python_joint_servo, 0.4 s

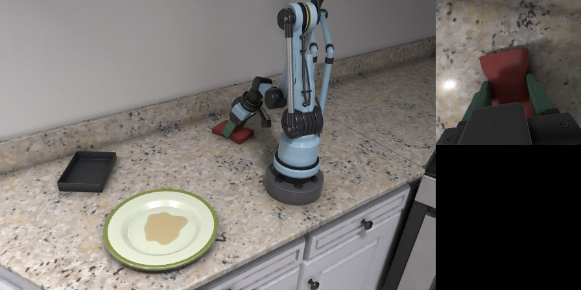R joints 58 17 163 17 66 -36, 221 -250 22, 43 -20 -88, -43 -90 0, 59. Camera 16 906 682, 18 -83 -53, -97 -22 1
arm.servo_j([1.015, 0.291, 2.853, 0.289, 1.160, -0.634])
arm.gripper.move(0.059)

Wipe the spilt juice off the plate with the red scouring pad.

arm.servo_j([1.013, 0.218, 2.773, 0.288, 1.160, -0.632])
arm.gripper.move(0.058)
